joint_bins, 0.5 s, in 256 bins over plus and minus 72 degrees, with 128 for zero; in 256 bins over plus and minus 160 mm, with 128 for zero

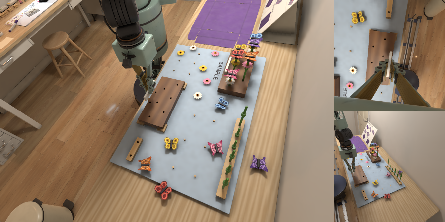R joints -14 33 129 -1 17 35, 595 142 935, 2 0 -100, -33 -94 -1, 8. Torso joints 158. Base. Camera 1092 349 1531, -53 -17 -83, -7 99 -15

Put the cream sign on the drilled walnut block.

128 130 129 128 125 128 8 128 128 128 128
